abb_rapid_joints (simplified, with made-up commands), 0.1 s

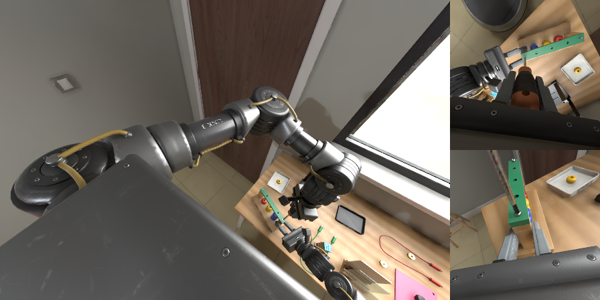R joints 15 32 -68 83 -5 3 -154, 413 -72 73, 43 77 -47, 87 -49 0, 24. L joints 84 -12 -108 87 -73 -5 129, 414 -71 264, 0 0 -100, 87 49 0, 33. Torso joints 941. Base. Camera 112 44 870, 50 36 -79, 59 -81 0
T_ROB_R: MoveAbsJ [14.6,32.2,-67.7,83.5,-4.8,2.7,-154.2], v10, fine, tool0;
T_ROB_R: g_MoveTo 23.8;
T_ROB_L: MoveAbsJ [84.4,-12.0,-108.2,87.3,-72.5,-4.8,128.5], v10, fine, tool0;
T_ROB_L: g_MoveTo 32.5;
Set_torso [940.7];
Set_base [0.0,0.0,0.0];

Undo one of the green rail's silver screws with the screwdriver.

T_ROB_R: MoveAbsJ [14.6,32.2,-67.7,83.4,-4.7,2.8,-154.2], v10, fine, tool0;
T_ROB_R: g_MoveTo 17.8;
T_ROB_L: MoveAbsJ [87.1,-12.8,-110.9,88.0,-69.8,-1.9,104.0], v150, fine, tool0;
T_ROB_L: g_MoveTo 0.0;
Set_base [0.1,0.0,0.0];
